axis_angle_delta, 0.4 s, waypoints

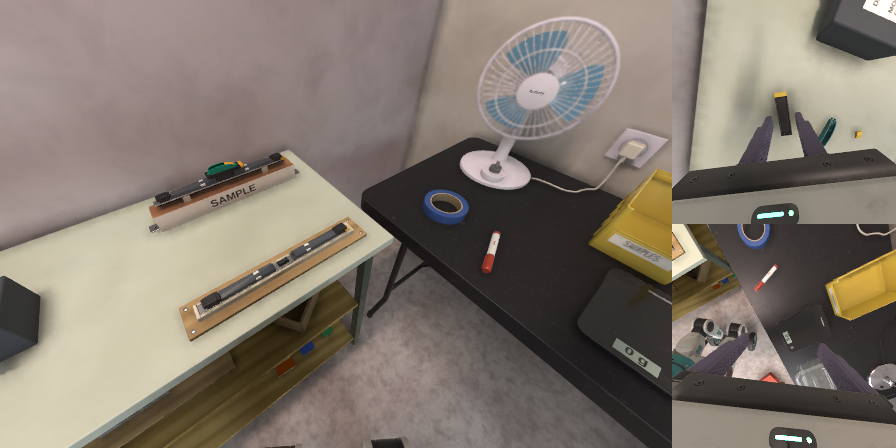R 341 -487 300, 0 0 -100, 0 -100 0, 128. L 270 769 50, 0 0 -100, -49 -87 0, 42. Base. Camera 150 -4 439, 69 -4 -72, -5 -100 0

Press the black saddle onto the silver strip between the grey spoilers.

right position: 0.0 0.0 0.0
left position: 0.1 0.1 -1.4; rotation: 0.83 -0.55 0.05 0.1
base: 0.0 0.0 0.0
